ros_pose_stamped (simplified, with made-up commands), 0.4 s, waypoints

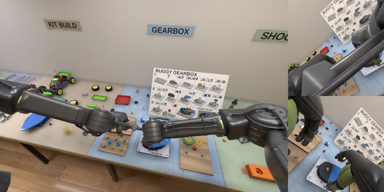R 441 53 85, -1 0 -100, 100 0 -1, 84, tips 15 -3 124, 24 96 126, 6 96 125, -10 40 66, -22 39 60. L 414 184 129, -1 -1 -100, -100 -1 1, 24, tips 15 -28 124, 24 -66 126, 7 -66 126, -10 -40 66, -21 -39 59. Base. Camera 106 19 628, 74 16 -65, 21 -98 0
right_pose: {position: {x: 0.4409, y: 0.0529, z: 0.0850}, orientation: {x: -0.706, y: -0.708, z: 0.003, w: 0.002}}
right_gripper: {position: 0.0839}
right_thumb: {thumb_x: 0.0149, thumb_y: -0.0025, thumb_z: 0.1243}
right_index: {index_x: 0.0237, index_y: 0.0963, index_z: 0.1258}
right_middle: {middle_x: 0.0062, middle_y: 0.0964, middle_z: 0.1255}
right_ring: {ring_x: -0.0098, ring_y: 0.0401, ring_z: 0.0662}
right_little: {little_x: -0.0217, little_y: 0.0393, little_z: 0.0595}
left_pose: {position: {x: 0.4144, y: 0.1838, z: 0.1294}, orientation: {x: 0.712, y: -0.703, z: 0.000, w: 0.008}}
left_gripper: {position: 0.0236}
left_thumb: {thumb_x: 0.0151, thumb_y: -0.0276, thumb_z: 0.1245}
left_index: {index_x: 0.0237, index_y: -0.0661, index_z: 0.1257}
left_middle: {middle_x: 0.0067, middle_y: -0.0664, middle_z: 0.1256}
left_ring: {ring_x: -0.0097, ring_y: -0.0404, ring_z: 0.0656}
left_little: {little_x: -0.0215, little_y: -0.0388, little_z: 0.0594}
base: {forward: 0.0000, left: 0.0000, turn_left: 0.000}

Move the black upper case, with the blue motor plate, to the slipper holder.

right_pose: {position: {x: 0.4407, y: 0.0529, z: 0.0836}, orientation: {x: -0.709, y: -0.705, z: 0.000, w: -0.003}}
right_gripper: {position: 0.0835}
right_thumb: {thumb_x: 0.0151, thumb_y: -0.0023, thumb_z: 0.1241}
right_index: {index_x: 0.0237, index_y: 0.0965, index_z: 0.1257}
right_middle: {middle_x: 0.0060, middle_y: 0.0958, middle_z: 0.1258}
right_ring: {ring_x: -0.0097, ring_y: 0.0402, ring_z: 0.0660}
right_little: {little_x: -0.0214, little_y: 0.0395, little_z: 0.0599}
left_pose: {position: {x: 0.4168, y: 0.1823, z: 0.1354}, orientation: {x: 0.535, y: -0.845, z: 0.010, w: 0.001}}
left_gripper: {position: 0.0224}
left_thumb: {thumb_x: 0.0154, thumb_y: -0.0283, thumb_z: 0.1243}
left_index: {index_x: 0.0237, index_y: -0.0660, index_z: 0.1257}
left_middle: {middle_x: 0.0067, middle_y: -0.0663, middle_z: 0.1256}
left_ring: {ring_x: -0.0097, ring_y: -0.0406, ring_z: 0.0657}
left_little: {little_x: -0.0207, little_y: -0.0395, little_z: 0.0595}
base: {forward: 0.0002, left: 0.0001, turn_left: 0.000}
